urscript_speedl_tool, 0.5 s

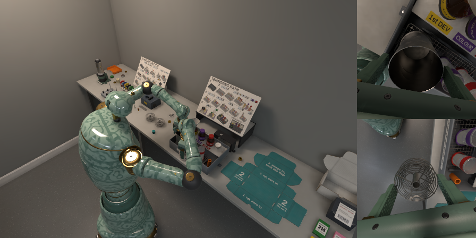R 47 976 830, 0 100 0, 49 0 87, 76. L 29 1068 1073, 0 100 0, 91 1 -41, 100. Base. Camera 2008, 0 65 76, 100 0 0

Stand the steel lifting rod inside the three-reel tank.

speedl(in_tool([0.000, 0.000, 0.000, 0.00, 0.00, 0.00]), a=5) # right
rq_move(92) # right
speedl(in_tool([0.017, -0.048, -0.108, 0.00, 0.00, 0.00]), a=5) # left
rq_move(23) # left
set_base([0.000, 0.000, 0.000])
